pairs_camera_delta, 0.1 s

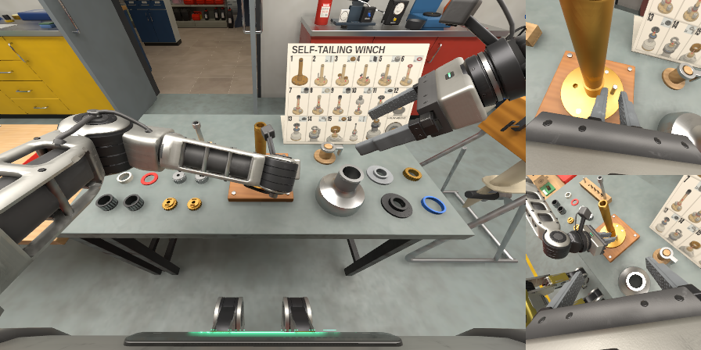R 195 -84 314, -55 24 80, 51 -66 55, 110. L 32 -27 519, 2 -12 99, 100 1 -2, 20. Base. Head 0 50. Camera 469, 0 -64 -77

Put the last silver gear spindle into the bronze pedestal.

R: position x=+0 y=+0 z=+0 | L: position x=-22 y=+9 z=-26 rotation rx=-1.0 ry=+1.3 rz=+1.5 | base forward=+0 left=+0 turn_left=+0.0
